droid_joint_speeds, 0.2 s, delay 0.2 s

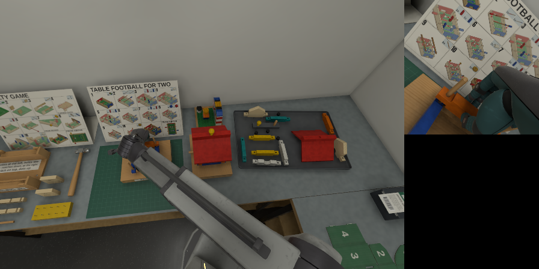R joints -79 77 127 -33 -51 57, 246 667 98, 4 2 -100, 79 61 4, 13, tips 14 33 121, 23 62 123, 6 61 122, -8 28 64, -16 31 56. Torso joints 713. Base. Head 29 59. Camera 12 206 895, 45 25 -86, 48 -88 0

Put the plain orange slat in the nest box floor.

[0.00, 0.00, 0.000, 0.00, 0.00, 0.00, 1.00, -0.004, 0.006, -0.004, 0.001, -0.006, -0.001, 0.000, 0.000, 0.000, 0.000, 0.000, 0.000, 0.000, 0.000, 0.000, 0.000, 0.000, 0.000, 0.00, 0.00, 0.00]
